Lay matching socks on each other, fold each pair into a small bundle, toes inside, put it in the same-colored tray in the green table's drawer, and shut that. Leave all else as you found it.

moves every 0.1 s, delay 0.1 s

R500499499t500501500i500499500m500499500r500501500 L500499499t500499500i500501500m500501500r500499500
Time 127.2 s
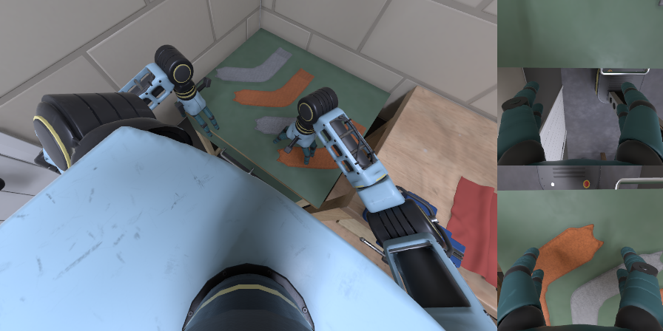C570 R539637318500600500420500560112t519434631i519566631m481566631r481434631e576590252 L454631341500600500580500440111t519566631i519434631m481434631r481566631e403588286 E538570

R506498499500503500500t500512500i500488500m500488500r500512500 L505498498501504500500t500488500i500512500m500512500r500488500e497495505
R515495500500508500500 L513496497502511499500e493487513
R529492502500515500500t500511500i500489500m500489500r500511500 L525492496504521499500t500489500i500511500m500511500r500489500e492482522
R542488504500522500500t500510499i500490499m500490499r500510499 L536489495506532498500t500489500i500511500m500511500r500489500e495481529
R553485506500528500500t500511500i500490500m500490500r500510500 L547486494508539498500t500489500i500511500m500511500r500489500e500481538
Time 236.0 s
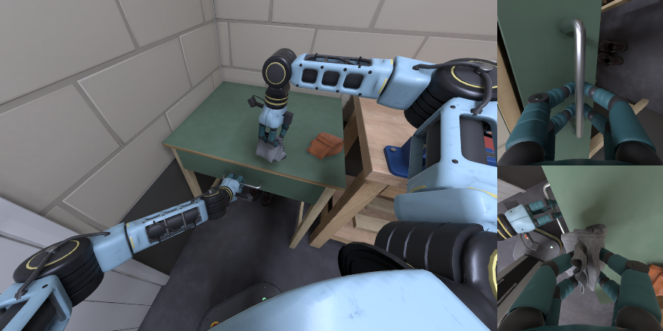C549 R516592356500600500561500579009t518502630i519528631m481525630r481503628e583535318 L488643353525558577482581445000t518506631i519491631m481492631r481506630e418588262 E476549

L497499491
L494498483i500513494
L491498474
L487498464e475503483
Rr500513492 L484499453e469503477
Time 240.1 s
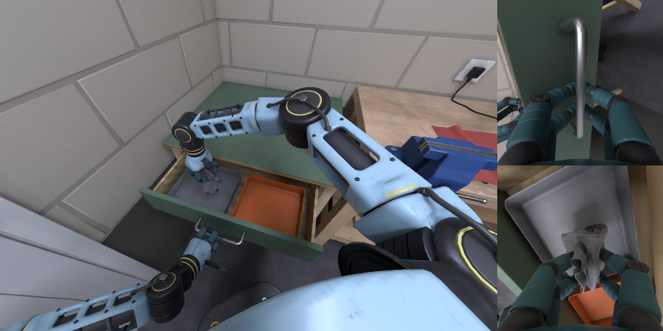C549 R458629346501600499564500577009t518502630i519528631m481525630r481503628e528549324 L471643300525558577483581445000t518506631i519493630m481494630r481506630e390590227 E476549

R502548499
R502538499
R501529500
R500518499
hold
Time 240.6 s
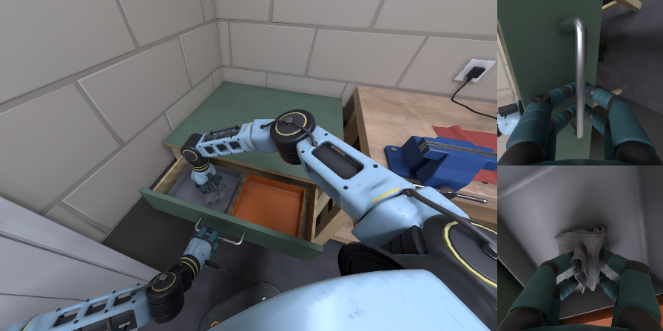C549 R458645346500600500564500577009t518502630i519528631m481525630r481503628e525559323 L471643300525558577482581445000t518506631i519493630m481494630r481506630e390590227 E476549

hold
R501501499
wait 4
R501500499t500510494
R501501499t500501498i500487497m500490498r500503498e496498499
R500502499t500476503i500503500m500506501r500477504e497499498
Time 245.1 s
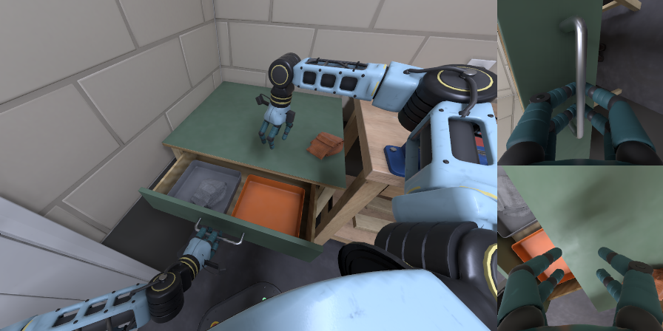C549 R524597368499600500570500572050t518467631i519533631m481533631r481467631e583537319 L471643300525558577482581445000t518506631i519494630m481494630r481506630e390590227 E476549

R576497522500503499500
R576497521
R576496521500503499500
R575496521500503499500
R571496520
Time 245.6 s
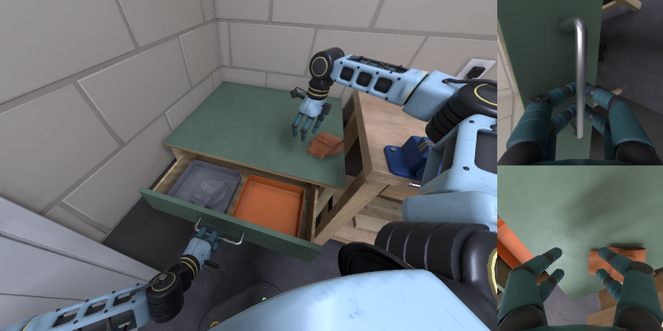C549 R552596377499600500572501569050t518467631i519533631m481533631r481467631e594541313 L471643300525558577482581445000t518506631i519494630m481494630r481506630e390590227 E476549

R565497518500502498500
R554498515500502498500
R543498511e498498502
R528498507
R515498503501501499500
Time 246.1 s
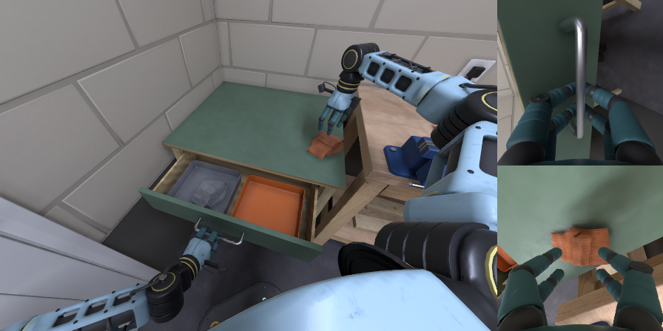C549 R575595384499600499574501567050t518467631i519533631m481533631r481467631e597543311 L470643300525558577482581445000t518506631i519494630m481494630r481506630e390590227 E476549

hold
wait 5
R499498498
hold
hold
R499509497
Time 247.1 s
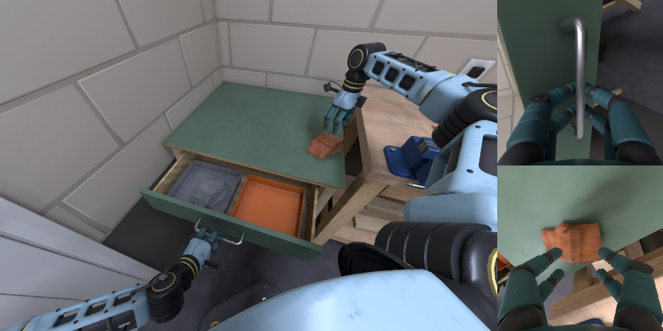C549 R579595386500600500575500567050t518467631i519533631m481533631r481467631e597542311 L470643300525558577482581445000t518506631i519494630m481494630r481506630e390590227 E476549

R498520496
R497535495
R497543495
R498542495
R498536496
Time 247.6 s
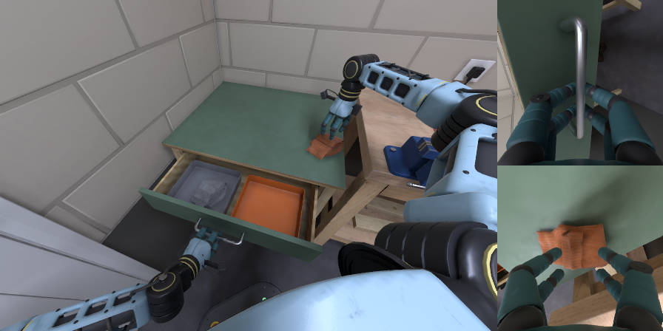C549 R579603385501600500575500567050t518467631i519533631m481533631r481467631e597545311 L471643300525558577482581445000t518506631i519494630m481494630r481506630e390590227 E476549

R498526497501499501500
R499518497
R499511498
R499508498
hold
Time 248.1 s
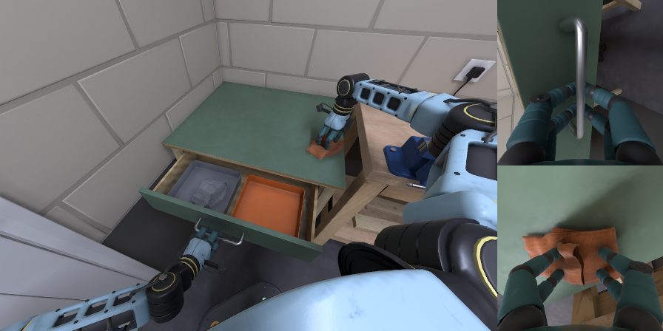C549 R578614384500600500574500567050t518467631i519533631m481533631r481467631e598547311 L471643300525558577482581445000t518506631i519494630m481494630r481506630e390590227 E476549

hold
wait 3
Rt500505500i500495500m500495500r500505500
hold
Rt500505500
Rt500505500i500495500m500495500r500505500
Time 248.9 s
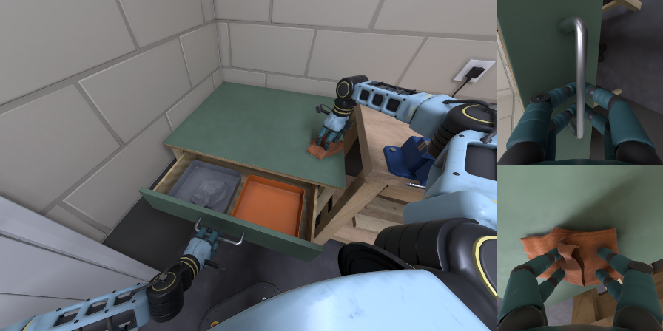C549 R578615385500600501574500567045t518470631i519532631m481532631r481469631e598548311 L471643301525558577482581445000t518506631i519494630m481494630r481506630e390590228 E476549

Rt500505500r500505500
Rt500505500i500495500m500495500r500505500 Lt500491496i500510495m500510495
Rt500505500m500495500r500505500
Rt500505500i500495500r500505500
Rt500505500m500500501r500505500
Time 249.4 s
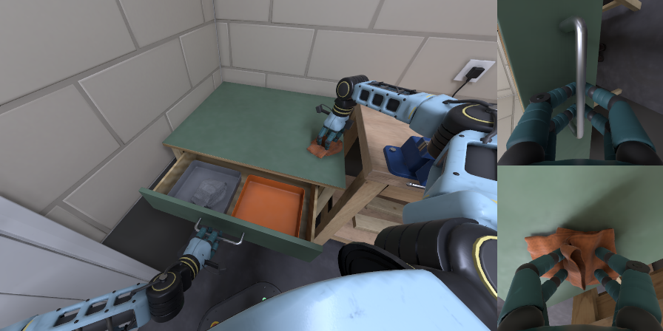C549 R578615385500600501574500567036t518476631i519529631m481529631r481473631e598548311 L471643301525558577482581445000t518505630i519494630m481494630r481506630e390590228 E476549

Rt500505500i500501500m500501500r500505500
Rt500506500i500501500r500506500
Rt500506500r500506500
Rt500506500r500506500
Rt500506499r500506499
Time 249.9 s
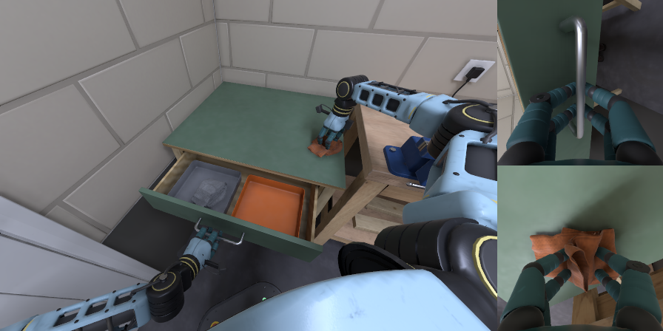C549 R578615385500600501574500567030t518483632i519529631m481530631r481479632e598548311 L471643301525558577482581445000t518505631i519494630m481494630r481506630e390590228 E476549

Rt500506499r500506499
Rt500506499r500506499
Rt500505500r500505500
Rt500505500r500505500
Rt500505500r500505500
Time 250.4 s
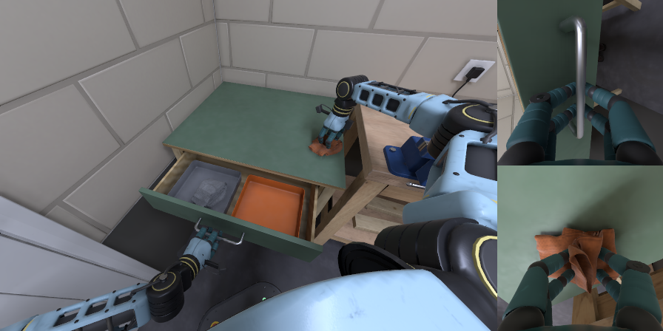C549 R578615385500600501574500567024t518489631i519529631m481530631r481484631e598548311 L471643301525558577482581445000t518505631i519494630m481494630r481506630e390590228 E476549

Rt500506500r500506500
Rt500506500r500506500
Rt500506499r500506499
Rt500506499i500499500r500507499
Ri500499500m500500501r500507499
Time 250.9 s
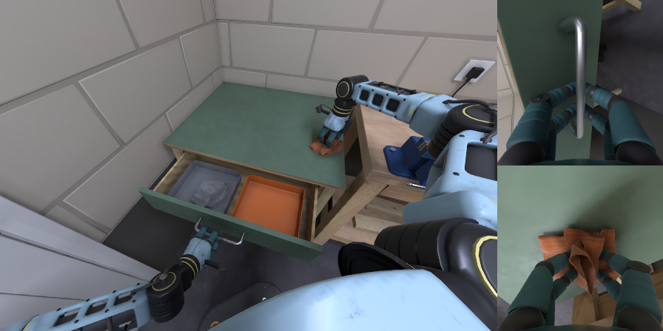C549 R578615385500600501574500567019t518495632i519530631m481531631r481489632e598548311 L471643301525558577482581445000t518505631i519494630m481494630r481506630e390590228 E476549

Ri500499500
Rt500502499i500499500r500506499
Ri500499500m500499500r500506500
Ri500499500r500506499
Rr500505499
Rt500507497i500492499m500491499r500509496
Rt500511494i500484496m500483496r500515491
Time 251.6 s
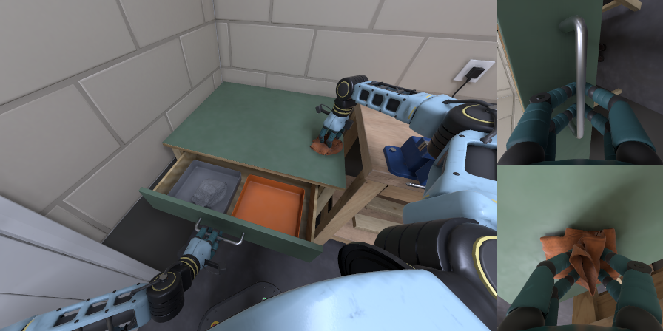C549 R578615385500600501574500567018t518497632i519531631m481532631r481495632e598548311 L471643301525558577482581445000t518506631i519494630m481494630r481506630e390590228 E476549

Rt500514492i500478494m500478494r500520488
hold
Ri500481495r500514492
hold
Rt500510495
R500499498
R500494498
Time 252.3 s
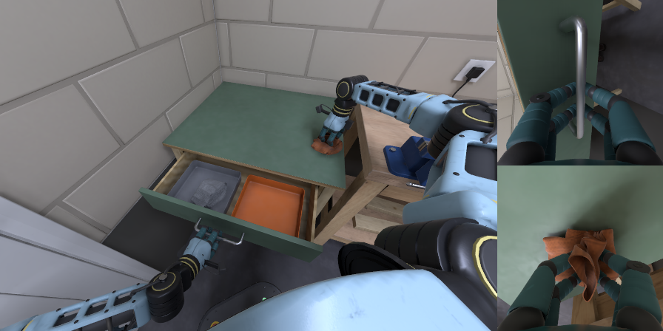C549 R578615385500600501574499567010t518501629i519528630m481526630r481501628e598548311 L471643301525558577482581445000t518505631i519494630m481494630r481506630e390590228 E476549

R500487498
R500478498
R500468498
R499457499t500511494e498486500
R499453499e498486499
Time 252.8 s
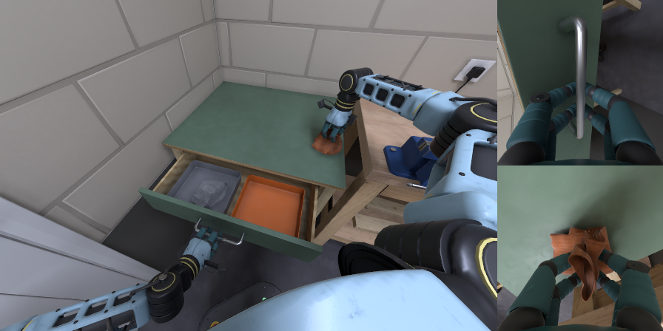C549 R578608384500600500574500567009t518501630i519527630m481526630r481501629e598547310 L470643300525558577482581445000t518505631i519494630m481494630r481506630e390590227 E476549

R499456499
R499466498
hold
hold
hold
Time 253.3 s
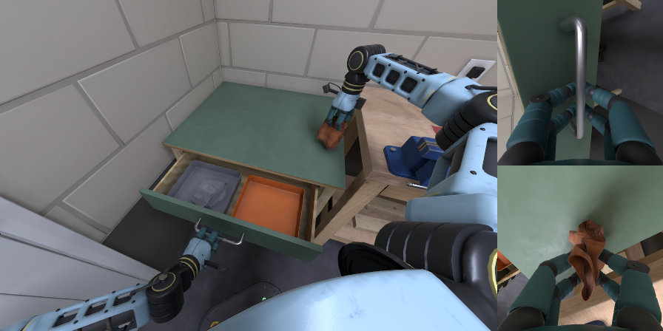C549 R578595384499600500574500567009t518501630i519527630m481526630r481501629e598543310 L470643300525558577482581445000t518505631i519494630m481494630r481506630e390590227 E476549

hold
R500498498
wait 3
R490499490
R479500480500499500500
R465501467500498500500
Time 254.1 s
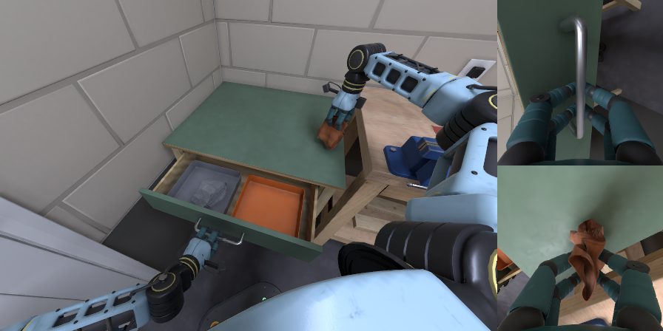C549 R577595383500600500574500567009t518501630i519527630m481526630r481501629e598543309 L470643300525558577482581445000t518505630i519494630m481494630r481506630e390590227 E476549

R456502458500497500500
R449502452500497500500
R447502450500497500500
R445502448499496500500
R445502448499496500500
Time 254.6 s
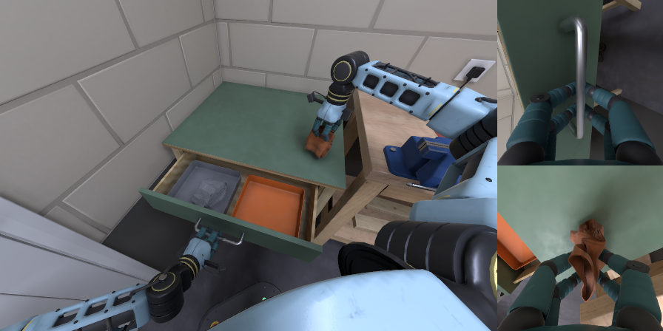C549 R560596368501600501572499570009t518501630i519527630m481526630r481501629e603545305 L470643300525558577482581445000t518505630i519494630m481494630r481506630e390590227 E476549

R445503448499496501500e499495500
R445503448499497501500e496494504
R446503448499497501500e492492508
R445503447499496501500e488491512
R446504447499496501500e484488515
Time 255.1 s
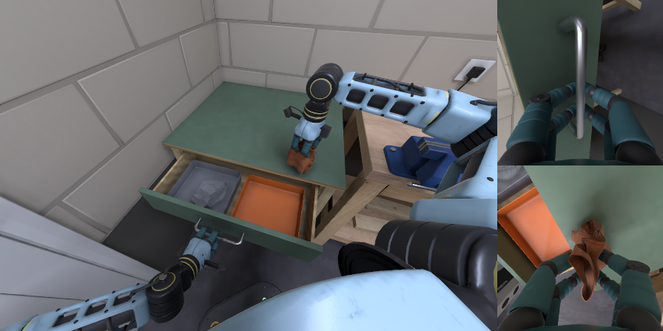C549 R540597349501600501568499573009t518501630i519527630m481526630r481501629e603544305 L471643300525558577482581445000t518505630i519494630m481494630r481506630e390590227 E476549

R446507448499496501500
R450518452499496501500
R456531458
R468547469
R480559479499499501500
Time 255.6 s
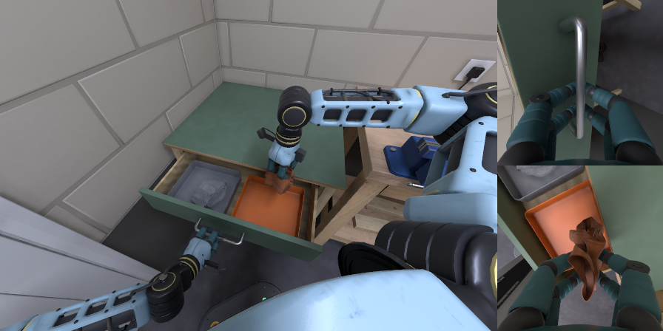C549 R521604331501600501565499576009t518502630i519527630m481526630r481501629e596540312 L471643301525558577482581445000t518505630i519494630m481494630r481506630e390590228 E476549

R490567488e482514515
R496570493
R498568496
R500563497e489525510
R500556498e489526509
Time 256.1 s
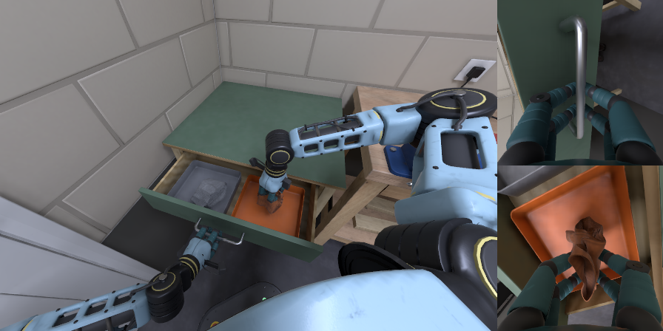C549 R518628327501600500564500577009t518502630i519527630m481526630r481501629e588545318 L471643300525558577482581445000t518505630i519494630m481494630r481506630e390590228 E476549

R500548498
R500539499
R500530499
R500519499
hold
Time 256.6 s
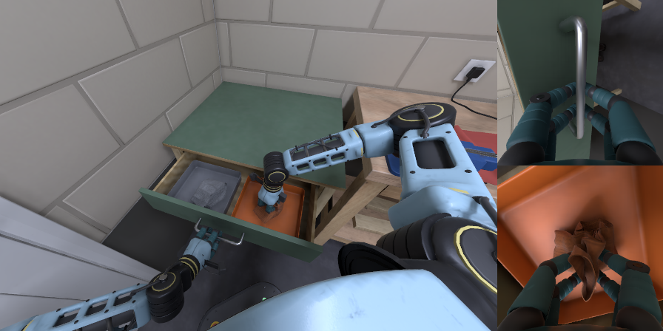C549 R518645327500600500564500577009t518502630i519527630m481526630r481501629e584553321 L471643300525558577482581445000t518505630i519494630m481494630r481506630e390590227 E476549

hold
Lt500490495i501510495m501509495r501489494
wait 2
R500501499t500505497i500485497m500486497r500508495
R500502499t500484503i500498500m500500501r500487502
R500503499t500465503i500514501m500516501r500461504
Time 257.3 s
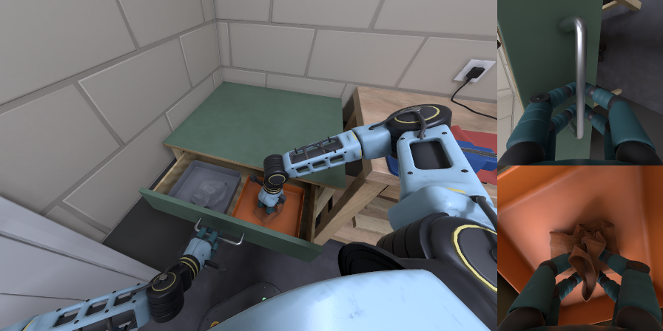C549 R518647327500600500564500577010t518501630i519527630m481525630r481501629e584554321 L471644300525558577482581445000t518505630i519494630m481494630r481506630e390590227 E476549

Rt500456501i500521501m500522501r500454502
R500502498t500463498i500523500m500524500r500457499
R500500499t500480498i500519499m500519499r500478498
R500494499t500493499i500513499m500510499r500492499
R500487499i500508499m500501500
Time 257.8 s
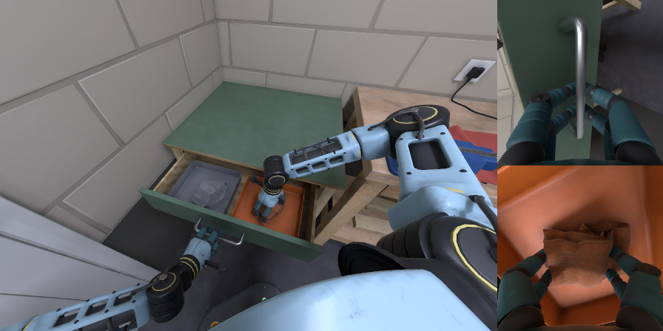C549 R518648327500600500564500577081t518453631i519550631m481550631r481452631e584555321 L471644300525558577482581445000t518505630i519494630m481494630r481506630e390590227 E476549

R499476499t500501500i500501500r500502500
R499464499t500507500i500487501m500488501r500510500
R499449499t500501500i500494501m500497500r500501500e512483492
R500439498t500502500i500496501m500497500r500503500e515478490
R500436498t500497500i500500499m500502500r500496500
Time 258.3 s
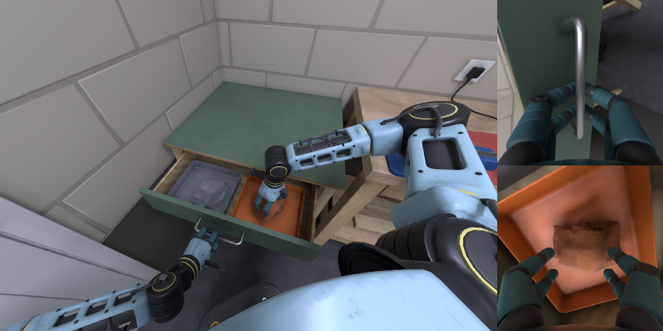C549 R518636327500600500564500577075t518456631i519547631m481545631r481457631e587552319 L471643300525558577482581445000t518505630i519494630m481494630r481506630e390590227 E476549

R500441498
R500458498
hold
hold
Ri500500501
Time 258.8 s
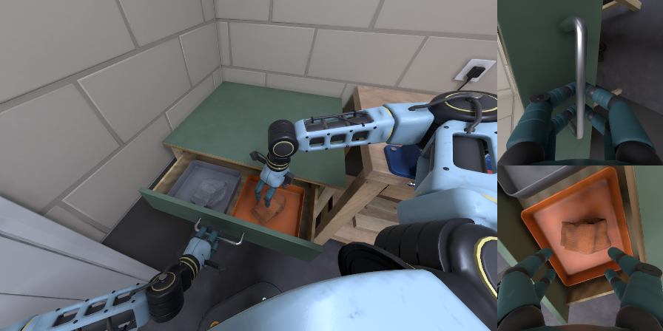C549 R518618327500600500564500577077t518454631i519547631m481546631r481454631e591545316 L471643300525558577482581445000t518505630i519494630m481494630r481506630e390590228 E476549

hold
hold
R499487499 L501498503
R499475499 L502498507
R499464499 L504498514i500511494m500511494r501490495
R499461498 L507498520t500492496m500511495r500488494
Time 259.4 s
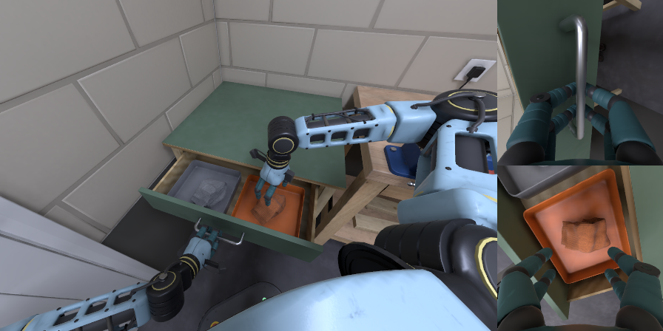C549 R518615327500600500564500577077t518454631i519547631m481547631r481454631e592544316 L471643301525558577482581445000t518505630i519494630m481494629r481506630e390590228 E476549

R500462498 L510498529e511499526
R500466498 L513498536
R500473499 L516498545
R500481500 L518498552
R500488500 L519498555
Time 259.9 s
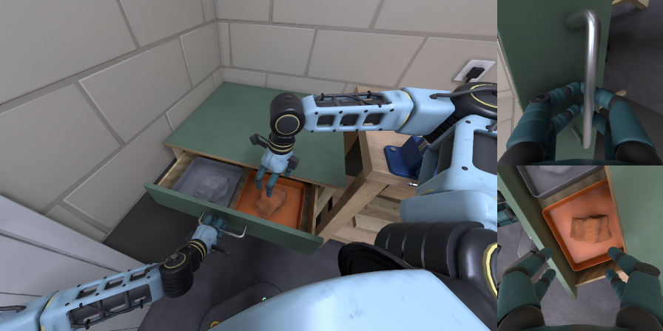C549 R518602327500600500564500577077t518454631i519547631m481547631r481454631e593541315 L474643312525558578482582445000t518506630i519495629m481495629r481506630e395591237 E476549

R501493499 L520498557e529496541
R501495499 L520498557
L520497556
L519497553
R500498499 L517497548
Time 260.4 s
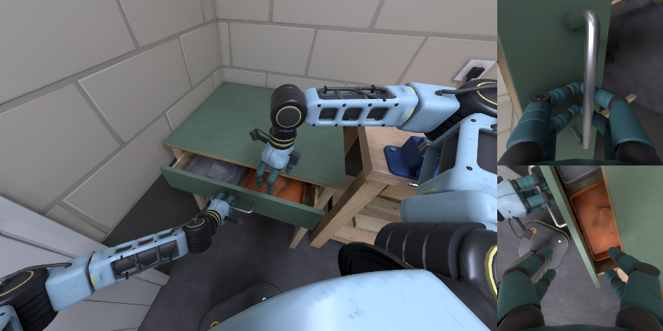C549 R518599327500600500564500577077t518454631i519547631m481547631r481454631e593540314 L481644334525558577482581445000t518506630i519495629m481495629r481506630e405590252 E476549

L514498540
L512497533
L510497526
L508497520
L506498516
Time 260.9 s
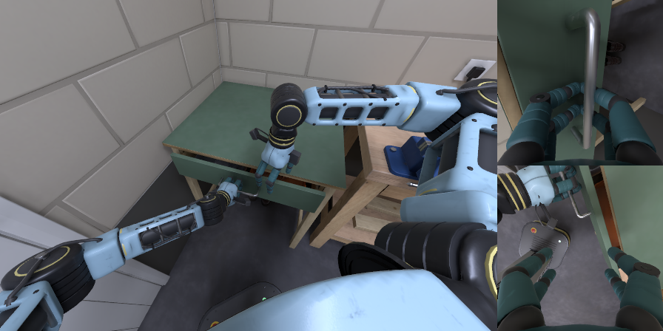C549 R518598327500600500564500577077t518454631i519547631m481547631r481454631e593540314 L486643350525558577482581445000t518506630i519495629m481495629r481506630e416589261 E476549

L505498512
L504498510
R500499499 L503498508e508494507
hold
hold
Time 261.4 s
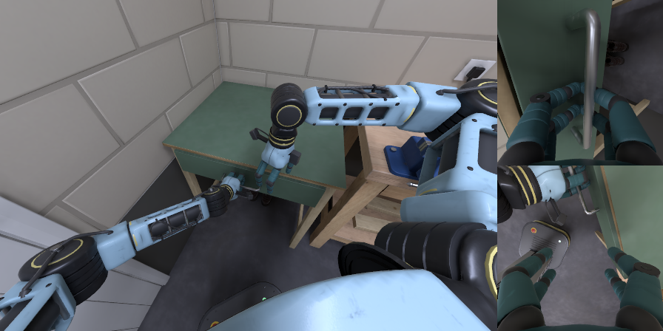C549 R518598327500600500564500577077t518454631i519547631m481547631r481454631e593540314 L488643355525558577482582445000t518506630i519495629m481495629r481506630e420588264 E476549

hold
hold
hold
L501498501
L502498503
L502498505
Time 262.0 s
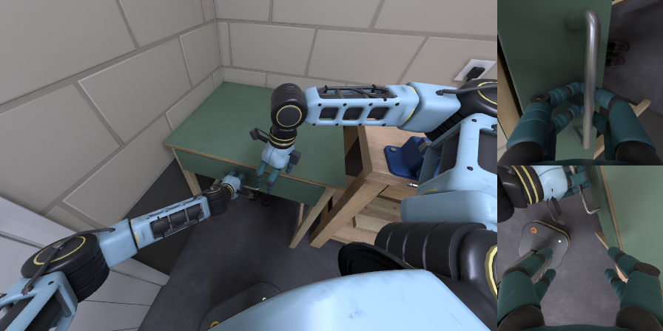C549 R518598327500600500564500577077t518454631i519547631m481547631r481454631e593540314 L489644356525558578482582445000t518506630i519495629m481495629r481506630e421587264 E476549

L503498506
L503498506
L503498506
L500499499
hold
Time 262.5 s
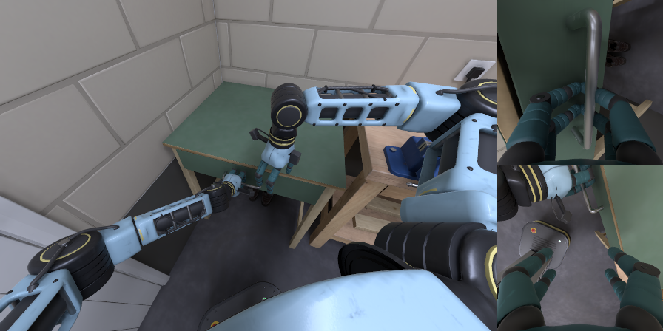C549 R518598327500600500564500577077t518454631i519547631m481547631r481454631e593540314 L489644358525558578482582445000t518506630i519496629m481496629r481507630e423587266 E476549

hold
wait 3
L500498498i500509496m500509496r500488495
L500497497t500496498i500504498m500504498r500495498
Lt500501500i500499500m500499500r500501500
L500497497t500503500i500497500m500497500r500503500
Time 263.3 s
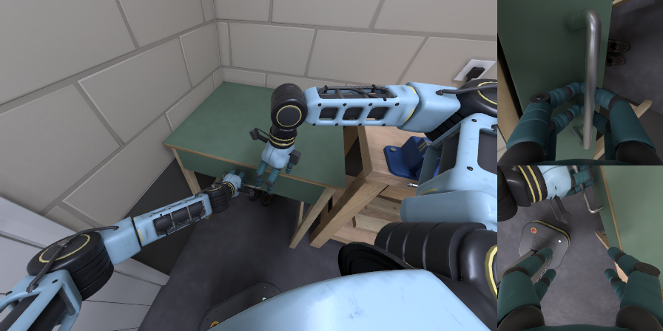C549 R518599327500600500564500577077t518454631i519547631m481547631r481454631e593540314 L489643358525558578482582445000t518506630i519495629m481496629r481507630e422587265 E476549

L499497496t500504500i500495500m500495500r500504500
L499497496t500513500i500485501m500486501r500513500
L498497496t500518499i500478501m500479501r500518499
L498497496t500517500i500478502m500479502r500516500
L498496496t500507500i500479502m500479502r500507500
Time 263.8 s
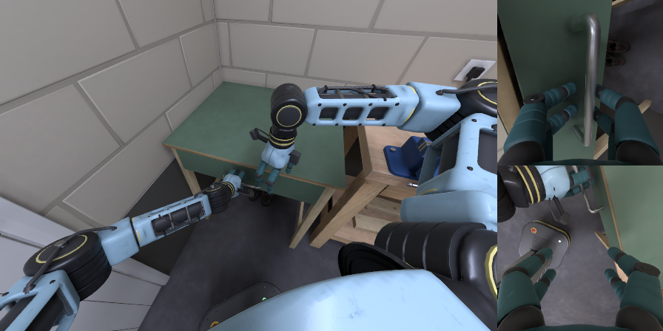C549 R518598327500600500564500577077t518454631i519547631m481547631r481454631e593540314 L489643357525558577482582445016t518519631i519487629m481488629r481519631e421587265 E476549

L497494494t500500501i500481502m500481502
L495489489t500497500i500482502m500483502r500498500
L493484481i500483502m500485502
L489476470i500487502m500488502
L486470460i500498501m500499501
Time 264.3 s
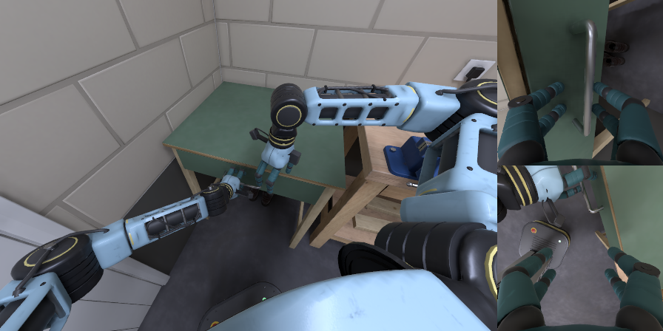C549 R518599327500600500564500577077t518454631i519547631m481547631r481454631e593540314 L488640354525558578482582445041t518525631i519467630m481468631r481525631e417586264 E476549

L484467455t500492498i500514498m500514498r500488497e462487483
L484467455t500481493i500534491m500534490r500472489
L487473462t500501501i500505500m500505500r500502501
L490479470t500505502i500501501m500501501r500506502
L493487480t500512504i500491504m500490504r500516505
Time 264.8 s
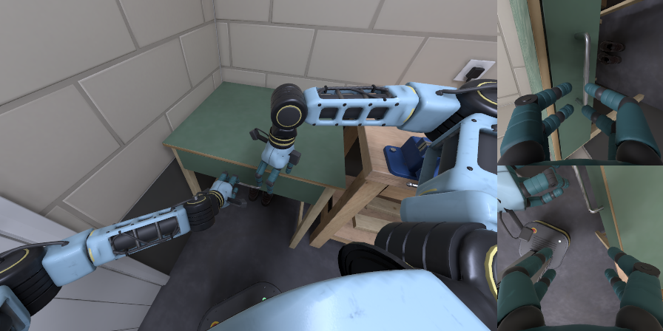C549 R518599327500600500564500577077t518454631i519547631m481547631r481454631e593540314 L483628339525558578482582445013t518513627i519484628m481485627r481509626e404582257 E476549

Lr500509502
hold
hold
L500499498m500499500
hold
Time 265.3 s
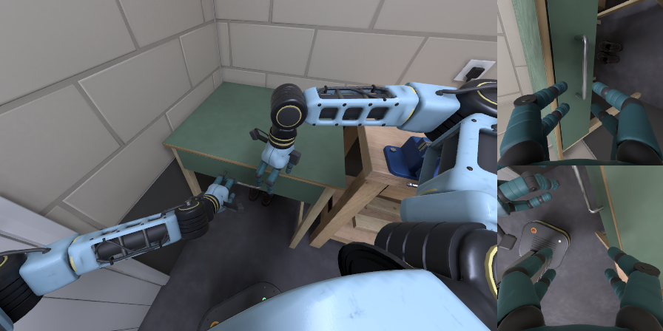C549 R518599327500600500564500577077t518454631i519547631m481547631r481454631e593540314 L481625334525558577482581445034t518525631i519474631m481476631r481524631e401581255 E476549

hold
hold
hold
hold
hold
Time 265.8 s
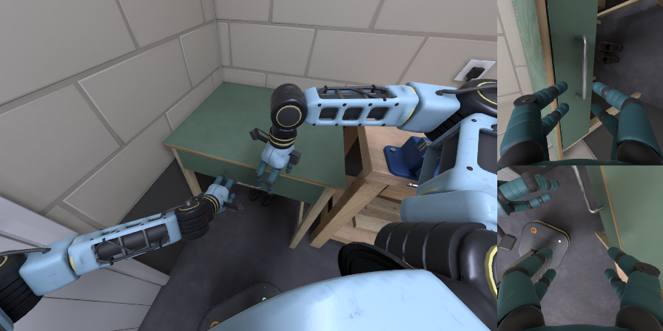C549 R518599327500600500564500577077t518454631i519547631m481547631r481454631e593540314 L481625334525558577482581445034t518525631i519474631m481475631r481525631e401581255 E476549

hold
hold
hold
hold
hold
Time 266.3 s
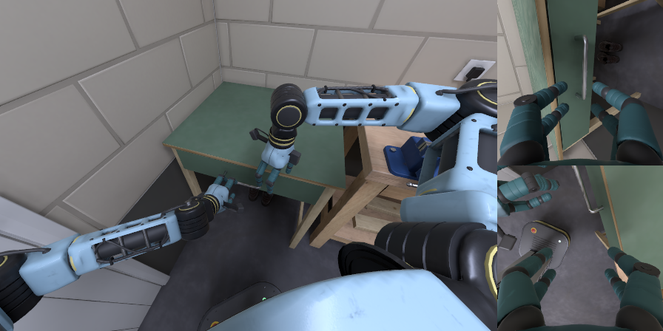C549 R518599327500600500564500577077t518454631i519547631m481547631r481454631e593540314 L481625334525558577482581445034t518525631i519474631m481475631r481525631e401581255 E476549

done
